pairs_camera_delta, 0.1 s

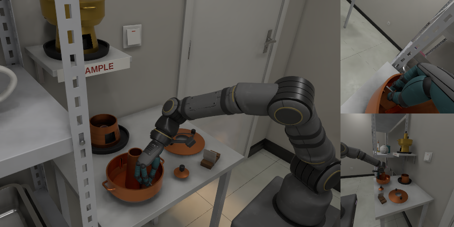R -65 193 784, -6 92 38, -74 21 -64, 0, tips 13 33 105, 18 44 106, 3 44 105. Base. Camera 1427, 7 -87 -49

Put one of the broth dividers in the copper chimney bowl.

position x=-1 y=+5 z=+3 thumb thumb_x=+1 thumb_y=+12 thumb_z=-4 index index_x=-1 index_y=-8 index_z=-3 middle middle_x=+1 middle_y=-3 middle_z=-1 | base forward=+0 left=+0 turn_left=+0.0
